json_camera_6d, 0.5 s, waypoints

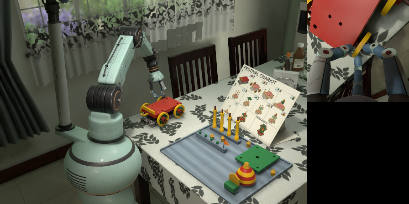R 46 -41 1922, 27 94 20, -57 -1 82, 24, tips 0 -19 146, 17 10 146, -17 11 147. Base. Camera 961, -6 -88 -47
{"arm": {"position": [0.046, -0.041, 1.922], "rotation": [-0.774, 0.337, -0.535, -0.573, -0.014, 0.820], "gripper": 0.024, "thumb": [0.000, -0.019, 0.146], "index": [0.017, 0.010, 0.146], "middle": [-0.017, 0.011, 0.147]}, "base": [0.000, 0.000, 0.000]}

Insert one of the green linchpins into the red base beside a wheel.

{"arm": {"position": [0.065, -0.047, 1.873], "rotation": [-0.774, 0.339, -0.534, -0.602, -0.136, 0.787], "gripper": 0.019, "thumb": [0.000, -0.018, 0.146], "index": [0.015, 0.009, 0.146], "middle": [-0.016, 0.009, 0.147]}, "base": [0.000, 0.000, 0.000]}
